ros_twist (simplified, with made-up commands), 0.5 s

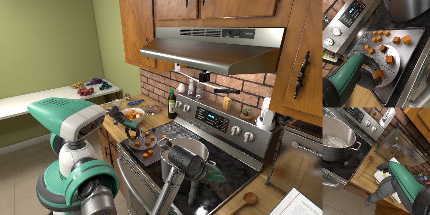R 329 -497 284, 0 0 -100, 100 0 0, 96, tips 15 -12 123, 21 106 124, 4 106 125, -13 107 122, -28 104 102. L 423 233 64, 0 0 -100, -87 48 0, 21, tips 15 -27 124, 24 -63 125, 6 -64 125, -10 -43 56, -22 -42 51. Base. Camera -17 -777 784, 51 75 -42, 82 -57 -3

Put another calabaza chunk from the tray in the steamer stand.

right_twist: {linear: {x: 0.000, y: 0.000, z: 0.000}, angular: {x: 0.00, y: 0.00, z: 0.00}}
right_gripper: {position: 0.096}
right_thumb: {thumb_x: 0.000, thumb_y: 0.000, thumb_z: 0.000}
right_index: {index_x: 0.000, index_y: 0.000, index_z: 0.000}
right_middle: {middle_x: 0.000, middle_y: 0.000, middle_z: 0.000}
right_ring: {ring_x: 0.000, ring_y: 0.000, ring_z: 0.000}
right_little: {little_x: 0.000, little_y: 0.000, little_z: 0.000}
left_twist: {linear: {x: 0.003, y: 0.004, z: -0.021}, angular: {x: 0.00, y: 0.00, z: 0.02}}
left_gripper: {position: 0.007}
left_thumb: {thumb_x: -0.001, thumb_y: 0.008, thumb_z: 0.001}
left_index: {index_x: 0.001, index_y: -0.006, index_z: 0.001}
left_middle: {middle_x: 0.001, middle_y: -0.004, middle_z: 0.002}
left_ring: {ring_x: 0.000, ring_y: 0.000, ring_z: 0.000}
left_little: {little_x: 0.000, little_y: 0.000, little_z: 0.000}
cmd_vel: {linear: {x: 0.000, y: 0.000}, angular: {z: 0.000}}
